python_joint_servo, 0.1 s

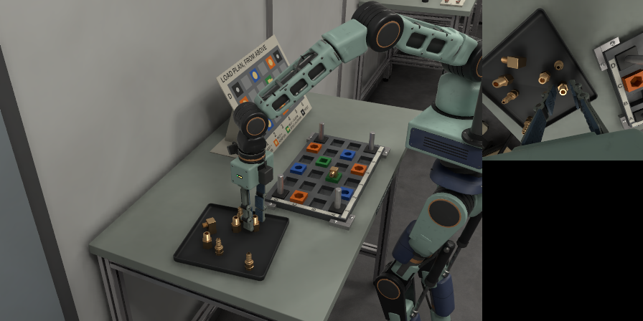R joints -72 61 -9 64 10 56 59, 282 584 41, 0 -1 -100, 4 -100 1, 34. Torso joints 433. Base. Camera -430 1372 871, 59 -62 -53, -74 -67 -4
arm.servo_j([-1.249, 1.068, -0.162, 1.117, 0.167, 0.975, 1.030])
arm.gripper.move(0.034)
torso.move(0.433)
base.move(0.000, 0.000, 0.000)

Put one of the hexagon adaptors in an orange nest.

arm.servo_j([-1.247, 1.077, -0.162, 1.101, 0.167, 0.992, 1.031])
arm.gripper.move(0.010)
